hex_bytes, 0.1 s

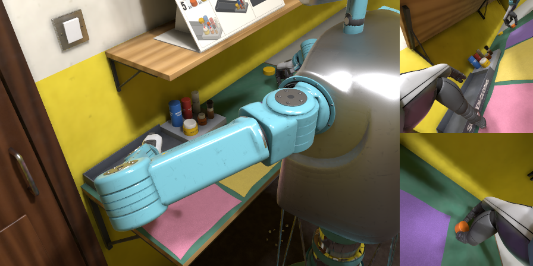R 265 773 1310, -4 100 6, -49 -7 87, 14, tips 15 26 124, 15 66 125, 6 44 64. L -180 696 817, -3 93 37, 9 37 -92, 96, tips 15 12 123, 21 -106 124, 4 -106 125. Base. Camera 813, -5 60 80, 100 9 0

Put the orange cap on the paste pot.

8C27CD7B6800800800FFF800800800800800800800800800800800800800800800000800800800800800800800800800800800800
